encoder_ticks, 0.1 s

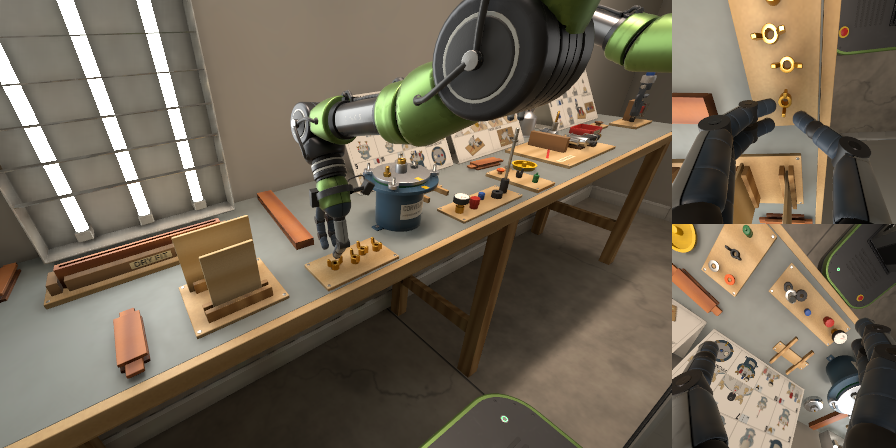R joints 11 -6 114 -20 -72 -149, 463 -335 242, 0 0 -100, -74 67 0, 126, tips 0 -80 142, 12 79 144, -12 79 144. L joints 3 4 73 -9 -112 -15, 417 251 64, 7 -1 -100, -98 20 -7, 18, tips 0 18 145, 12 -17 147, -12 -17 147. Torso joints 835. Base. Camera -44 535 428, 73 -46 -50, -55 -83 -4
2178,1977,3340,1821,1224,348,126,0,-80,142,12,79,144,-12,79,144,2080,2094,2880,1946,774,1879,18,0,18,145,12,-17,147,-12,-17,147,835,0,0,2048

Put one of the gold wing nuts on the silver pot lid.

2178,1977,3341,1821,1224,348,126,0,-80,142,12,79,144,-12,79,144,2080,2098,2866,1949,784,1884,18,0,18,145,12,-17,147,-12,-17,147,835,0,0,2048
